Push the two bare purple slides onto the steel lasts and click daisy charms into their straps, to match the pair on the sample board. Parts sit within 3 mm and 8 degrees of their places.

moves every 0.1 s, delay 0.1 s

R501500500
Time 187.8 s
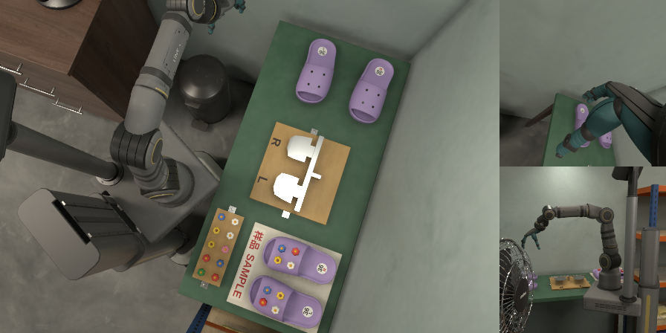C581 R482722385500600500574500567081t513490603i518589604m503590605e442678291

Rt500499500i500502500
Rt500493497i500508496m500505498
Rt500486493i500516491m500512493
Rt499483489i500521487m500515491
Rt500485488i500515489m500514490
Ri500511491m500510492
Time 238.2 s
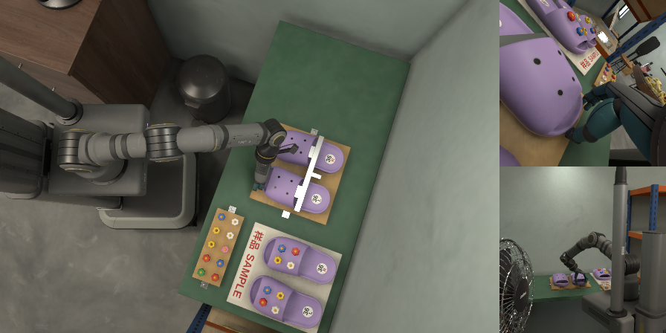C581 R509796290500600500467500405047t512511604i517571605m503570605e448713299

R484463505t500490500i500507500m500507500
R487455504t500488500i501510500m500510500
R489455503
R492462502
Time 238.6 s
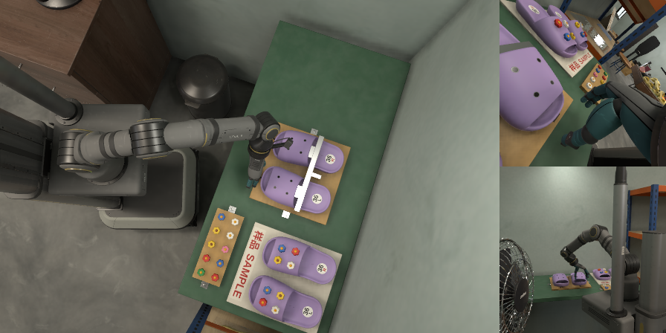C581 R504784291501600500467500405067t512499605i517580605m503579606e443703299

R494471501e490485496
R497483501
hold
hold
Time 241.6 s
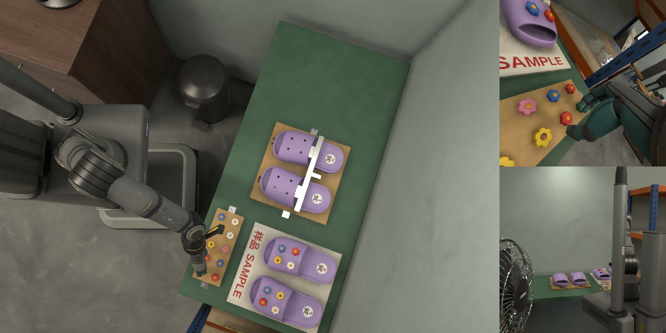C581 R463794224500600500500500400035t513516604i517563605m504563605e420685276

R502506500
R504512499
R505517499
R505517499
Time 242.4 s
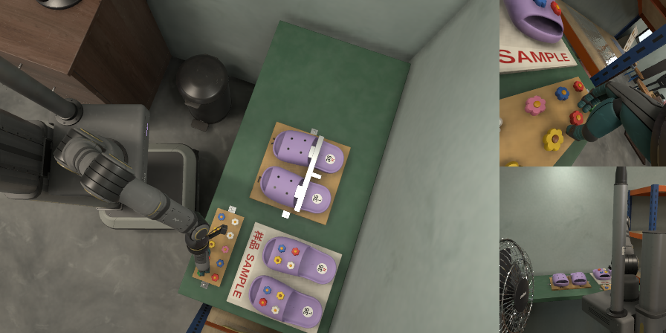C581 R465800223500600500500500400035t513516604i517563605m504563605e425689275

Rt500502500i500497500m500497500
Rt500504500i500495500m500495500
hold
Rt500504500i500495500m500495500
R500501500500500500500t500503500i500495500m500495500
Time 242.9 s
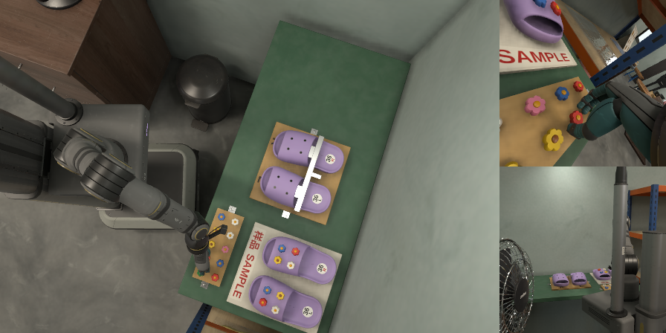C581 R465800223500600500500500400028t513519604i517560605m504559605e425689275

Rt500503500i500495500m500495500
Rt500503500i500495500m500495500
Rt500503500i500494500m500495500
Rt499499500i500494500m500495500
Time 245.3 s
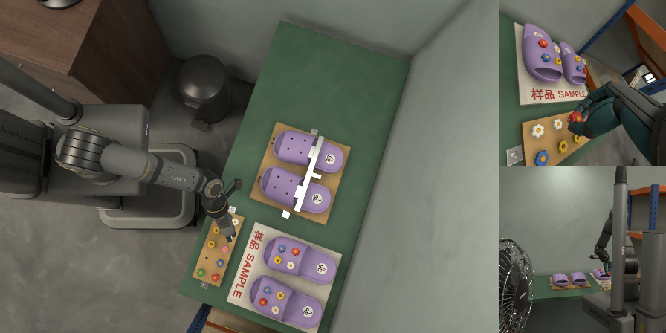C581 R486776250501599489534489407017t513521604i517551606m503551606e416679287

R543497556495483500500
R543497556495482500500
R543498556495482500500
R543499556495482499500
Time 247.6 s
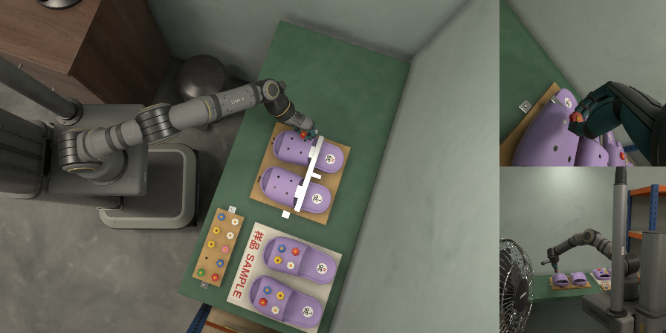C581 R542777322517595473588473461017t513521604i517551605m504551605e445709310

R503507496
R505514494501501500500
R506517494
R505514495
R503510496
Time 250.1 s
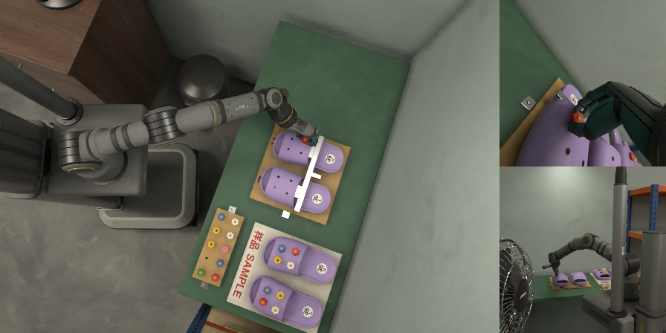C581 R544785319517595474588473460018t513520604i520550605m503551604e447715310

R497484503t500496500i500507500m500508500
R494477503500501500500t500493500i500511500m500510501
R484474492502505501500t500494500i499510500m500509501e491475490
R474477477504510501500t500498500
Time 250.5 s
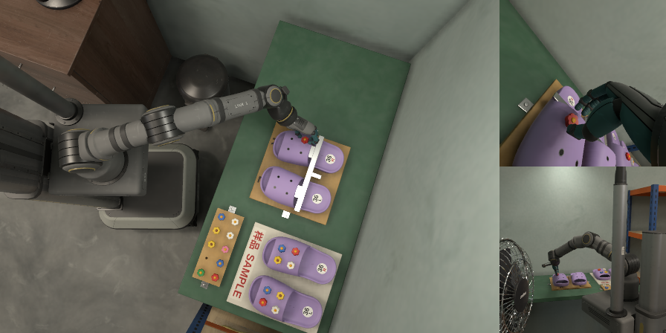C581 R544781320517595473588473460029t513516604i520556605m503558605e446712310

R465484461506514501500t500502500i499503500
R460492452506517501500i499501500
R458497447506518501500
R457500445507518501500
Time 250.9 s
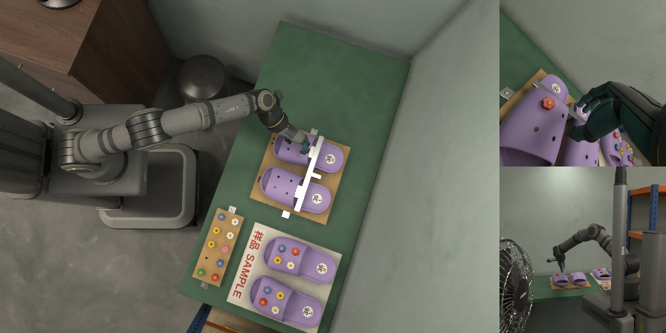C581 R533775310513596477581476447036t513514604i518563605m503563605e440700304

R457501445507518502500
R457502445507519502500
R458503445507519502500
R458505445507519501500e480483481
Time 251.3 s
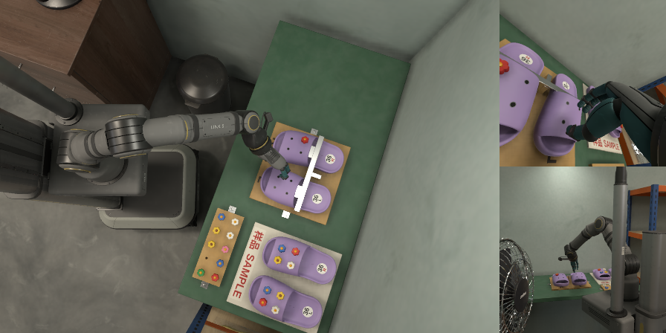C581 R519775292508598482568482429035t513515604i518563605m503563605e433690297

R458509445507519501500e482486481
R458513447507519502500
R459519449507519502500
R460525451507519502500
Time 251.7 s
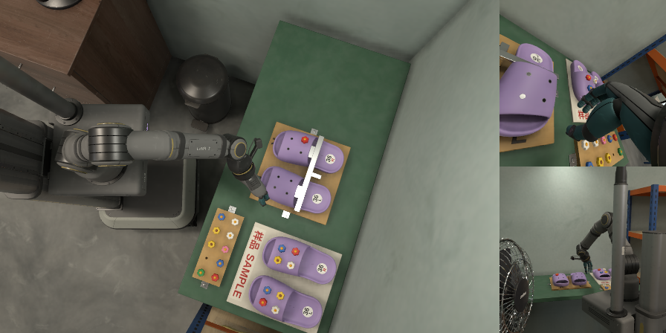C581 R504778273504599489551489415035t513515604i518563605m503563605e426684291

R464531456506518501500
R468534462506516501500
R475530471505513501500
R481523478504510501500
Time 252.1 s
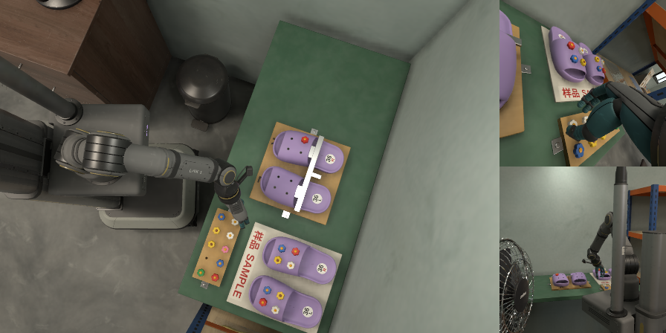C581 R491787258501600497532497405035t513515604i518563605m503563605e425685286

R489514488
hold
R499502498500501500500
hold
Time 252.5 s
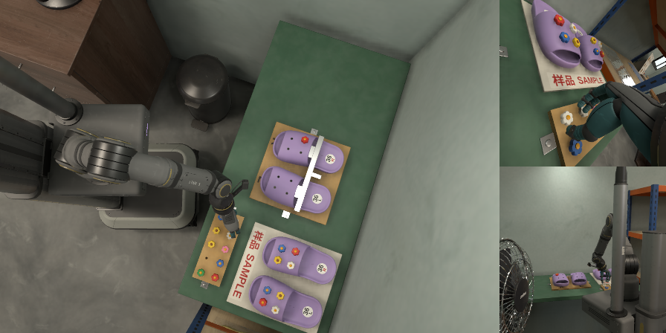C581 R486793253500600501524501403035t513515604i518563605m503563605e427687284

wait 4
R501500501
hold
hold
hold
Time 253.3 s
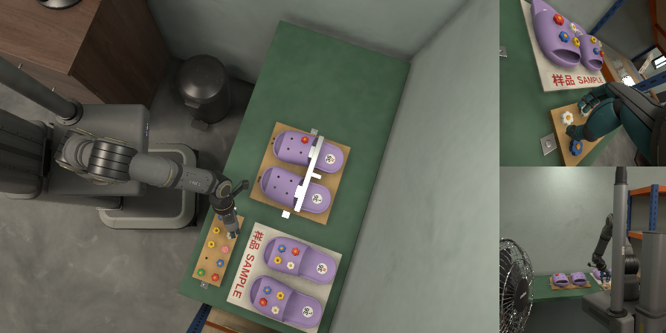C581 R486794253500600500523500403035t513515604i518563605m503563605e427687284

hold
R501506500
R503512499
R504517499
R504517499
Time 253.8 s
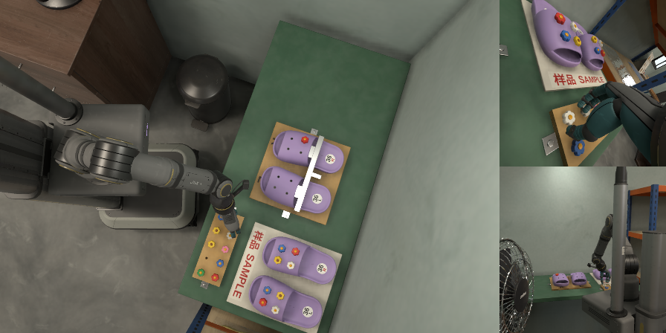C581 R487795253500600500523500403035t513515604i518563605m503563605e428688284

R503512499
hold
hold
hold
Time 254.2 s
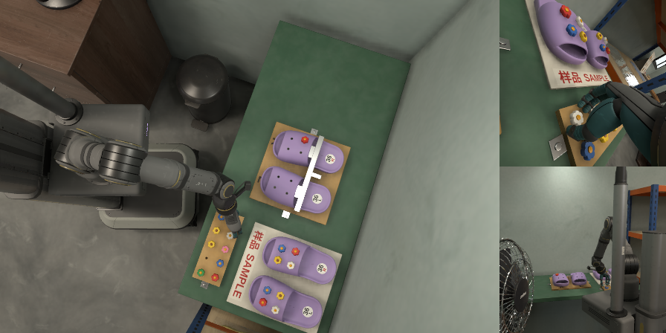C581 R488800253500600500523500403035t513515604i518563605m503563605e431691283

Rt500505500i500496500m500495500
hold
Ri500495500
Rt500504500i500495500m500495500
Rt500504500m500495500
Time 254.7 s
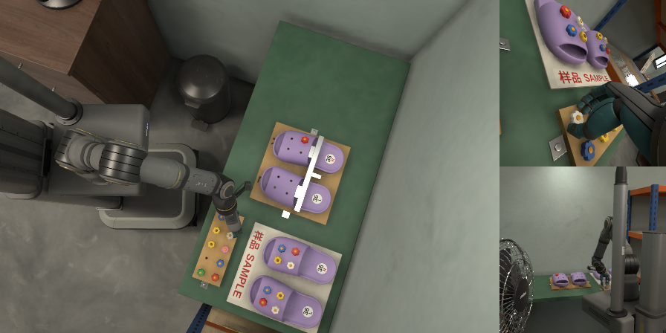C581 R488800253500600500523500403027t513519604i518560605m503558605e431691283

Ri500495500m500495500
Rt500504500i500495500m500495500
Rt500499500i500495500m501500500
Ri500494500
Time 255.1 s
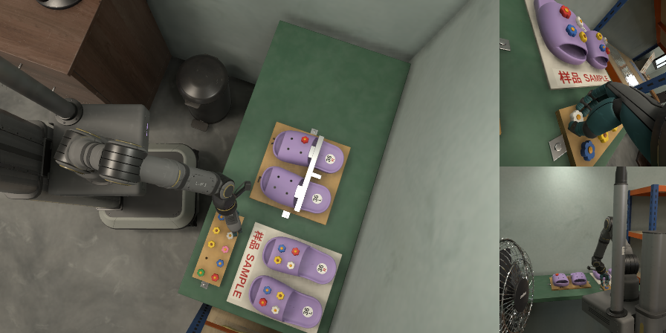C581 R488800253500600500523500403020t513522604i518556606m503554605e431691283

Ri500494500m500501500
Rt500501500i500497500m500499500
Rt500506499i499497498m500498499
Rt501511498i499495498m500496499
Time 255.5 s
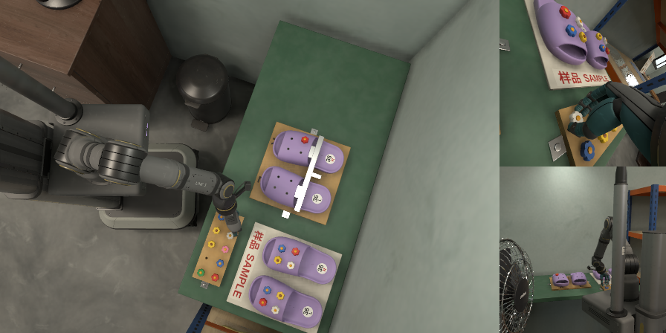C581 R488799253500600500523500403020t513520605i518552606m504554605e431691283

Rt501513497i499493497
R500495500
R500486500m500496498
R503474503500499500500
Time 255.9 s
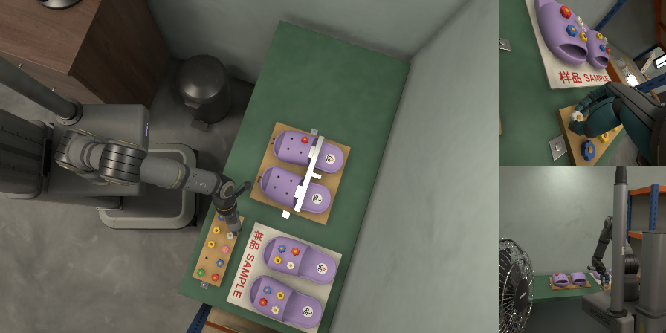C581 R488799253500600500523500403017t513523604i517552605m503553605e431691283

R508467508500496498500i500492498
R515462517500491497500e481483505
R523460527500487495500e481484507
R530461535500483493500
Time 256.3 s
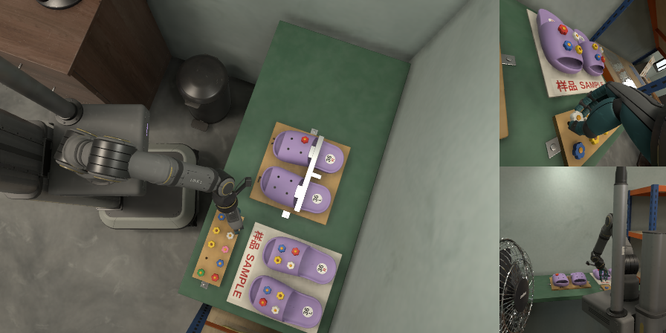C581 R490790255502600500527500404017t513523604i518552605m503553605e426686285

R537467541500482492500
R541476545500481492500
R543484548500481492500
R543491550501481492500
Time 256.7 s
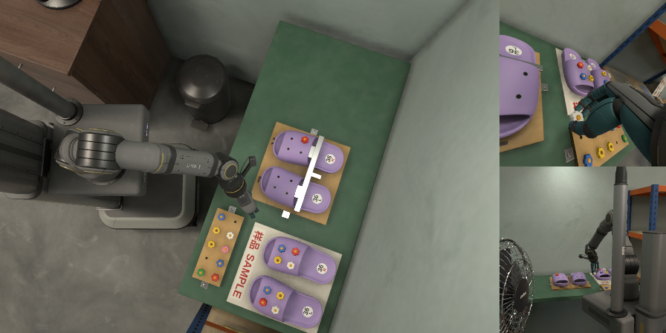C581 R502778268510599501546496411017t513523604i518552606m503553605e422682288

R544494550501481492500
R544497550501481492500
R544500549500482492500
R543502549500482492500
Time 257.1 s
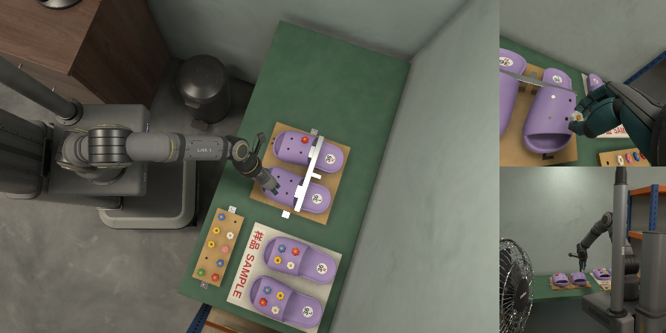C581 R517775286518598505564492424017t513523604i518552606m503553605e427686291

R542503547500483492500e522521507
R537503540501485493500
R529502531501488494500
R519502520501492496500
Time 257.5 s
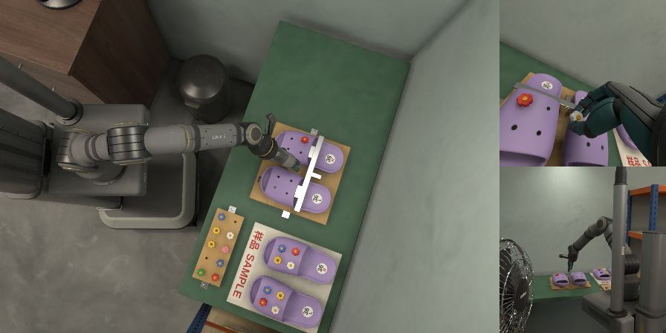C581 R532776302525596509577486438017t513523604i518552606m503553605e435692294

hold
R504500503500498499500
hold
hold
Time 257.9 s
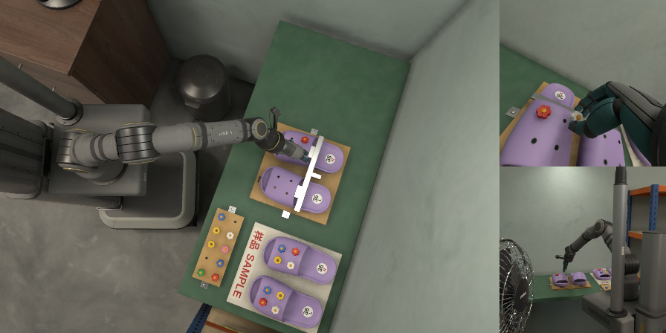C581 R537777307527596512581484444017t513523604i518552606m503553605e437695295

hold
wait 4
R503507500
R506514502500500499500
R507517502
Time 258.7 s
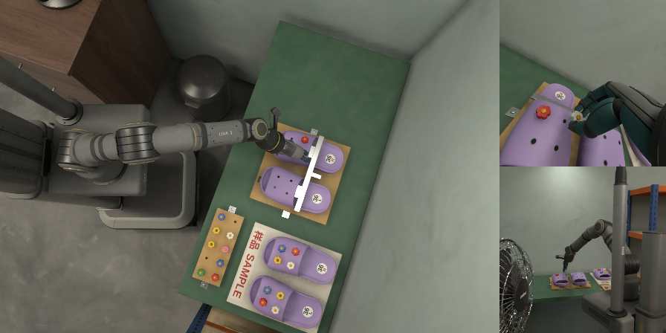C581 R537777307527596512581484444017t513523604i518552606m503553605e438696295

R506514502
R504511501
R503508501
R502505500
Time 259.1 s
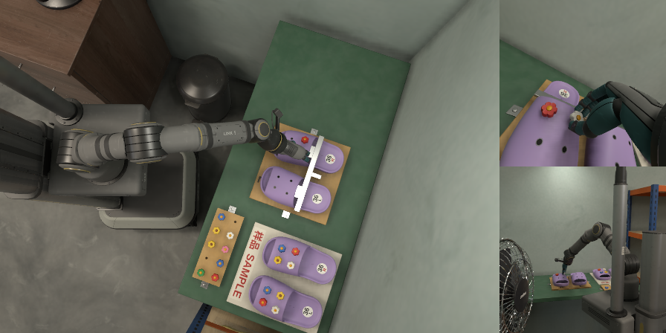C581 R539782308528595512581483444017t513523604i518552606m503553605e441700296

hold
hold
hold
R501504500t500514496i499491497m500496499
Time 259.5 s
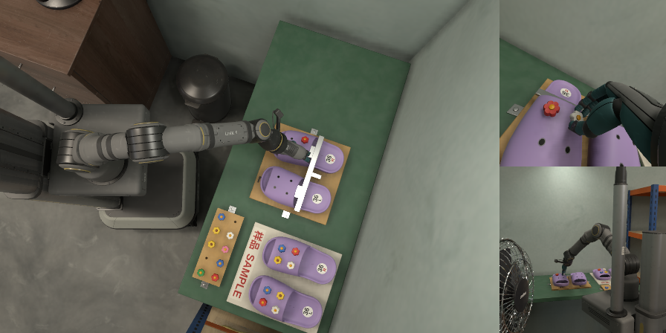C581 R540784308528595512581483444017t513523604i518552606m503553605e441701297

R502508500t501521492i499486494m500494498
R503511501t502524491i499484494m501493498
R503513501t502524491i499484494m501492498
R503514501i499485494m501493498
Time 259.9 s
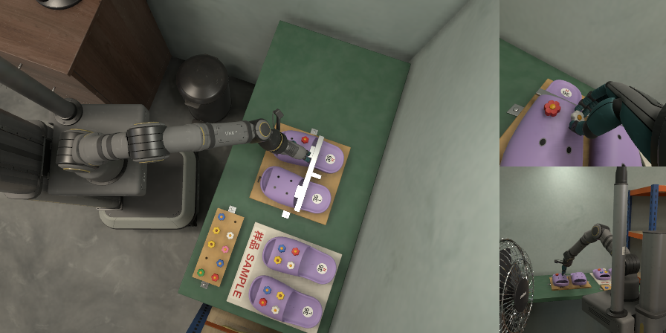C581 R540784309529595511581482444015t513523604i518551605m503552605e442701297

R504515501500499501500t503524492m500492497
hold
hold
hold
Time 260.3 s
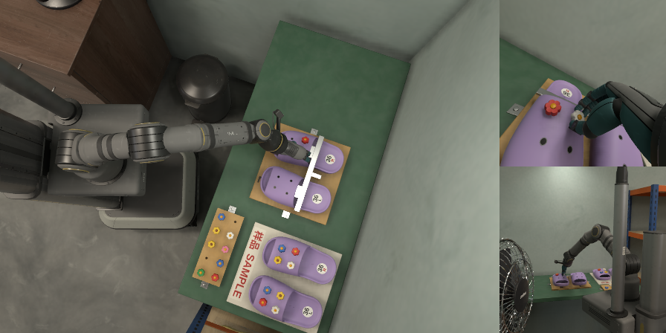C581 R540785308529595512581482445015t513524604i518551605m503552605e442702297

hold
R502510500t501512497i499492498m500496499
R501506500t501500500i499500500m500499500
R500502499t500499500i500501500m500501500
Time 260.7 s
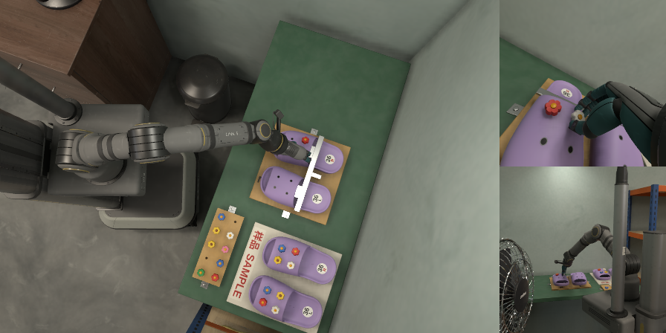C581 R540785308528595512581482445015t513523604i519551605m503552605e442702297

R499498499t500498500i500501500m500502500
R498496499t500498500i500502500m500503500
R498492499t500498500i500502500m500503500
R496485498t500492500i500511500m500509500
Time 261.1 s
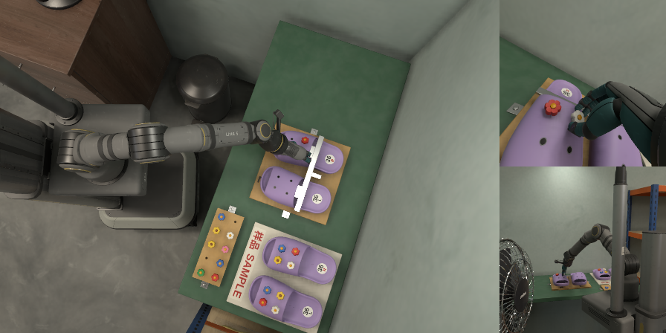C581 R540785308528595512582483445021t513520604i518553605m503554605e442701297

R492478495500501500500t500492500i500509500
R483476489500505501500t500495500
R475476481500510503500t500499500
R466484474501515505500t500502501i499501500
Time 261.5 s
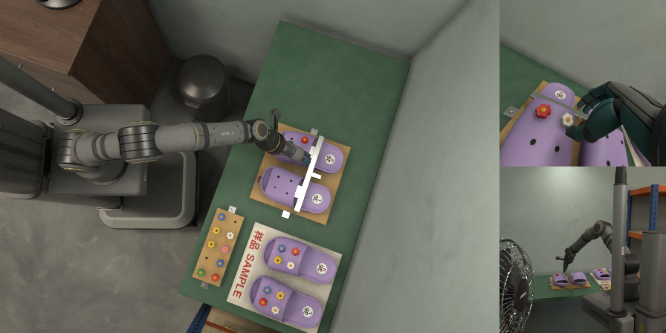C581 R537778306528595511580483442036t513514604i518562605m503562605e438697296

R461491468501518506500
R458497465501521506500t500501500
R457499464501522506500
R456501464501522507500
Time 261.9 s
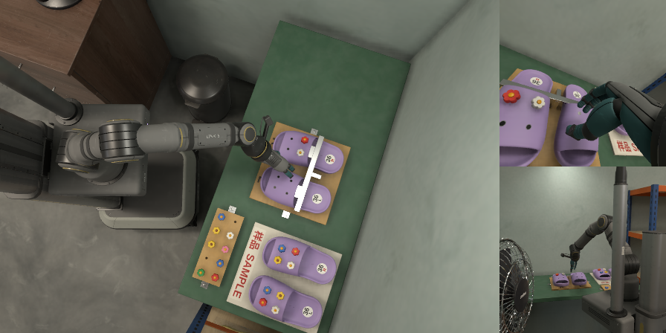C581 R523774295524597507567488426035t513515605i518563605m503563605e431688295

R456502463501522507500
R456503463501522507500e485489492
R457504463501522507500
R457506464501522507500
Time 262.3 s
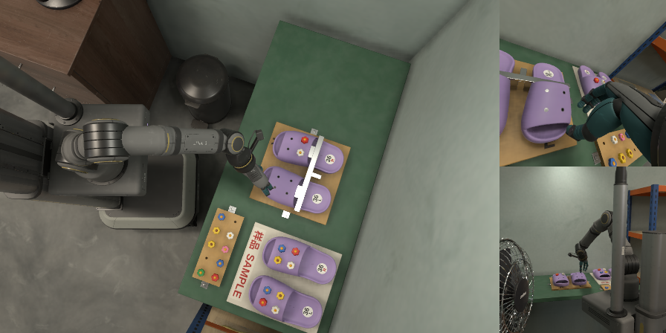C581 R508775283518598503547494412035t513515604i517563605m503563605e425683293

R458509465501522507500
R459512466501522507500
R460516467501523507500
R462521469501522507500
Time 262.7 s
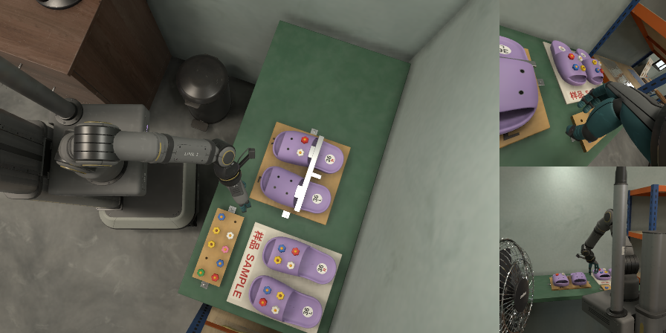C581 R494778271511599500523498403035t513515604i517563605m503563605e421681291

R464526471501522506500
R467529474500521506500
R470530477500519506500
R476526482500515505500
